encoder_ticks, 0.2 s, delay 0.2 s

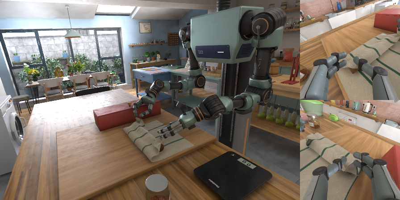R joints -14 -5 111 37 -45 29, 527 -113 111, 79 44 -43, 57 -79 23, 15, tips 0 -16 146, 12 16 146, -12 16 147. L joints -14 -4 112 35 -44 31, 528 124 110, 79 -42 -44, -55 -80 -23, 15, tips 0 17 145, 12 -16 147, -12 -16 147. Torso joints 896. Base. Camera 859 660 463, -44 -84 -31, -87 48 -6
1893,1989,3317,2465,1539,2375,15,0,-16,146,12,16,146,-12,16,147,1893,2005,3321,2450,1542,2403,15,0,17,145,12,-16,147,-12,-16,147,896,0,0,2048

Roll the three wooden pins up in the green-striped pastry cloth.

1961,1998,3280,2462,1469,2032,15,0,-17,146,12,17,146,-12,16,147,1953,2019,3294,2439,1483,2080,16,0,17,145,12,-16,147,-12,-16,147,896,0,0,2048
